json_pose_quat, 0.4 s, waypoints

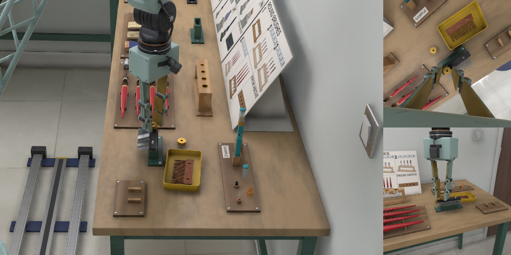R 616 -446 89, 0 0 -100, -69 72 0, 34. Base. Camera -917 -413 1136, 82 -8 -57, -6 -100 5
{"arm": {"position": [0.616, -0.446, 0.089], "rotation": [0.000, -0.374, 0.927, -0.001], "gripper": 0.034}, "base": [0.000, 0.000, 0.000]}

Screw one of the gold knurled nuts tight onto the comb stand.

{"arm": {"position": [0.616, -0.446, 0.090], "rotation": [0.000, -0.622, 0.783, -0.001], "gripper": 0.014}}
